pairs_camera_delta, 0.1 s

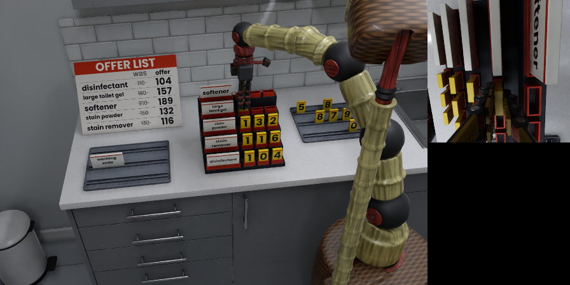R 111 -150 1665, 3 77 64, -11 -63 77, 11. Base. Camera 1142, -3 -77 -63

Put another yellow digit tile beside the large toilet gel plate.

position x=+0 y=+0 z=+1 rotation rx=-0.1 ry=+0.0 rz=+0.0 grip=+15
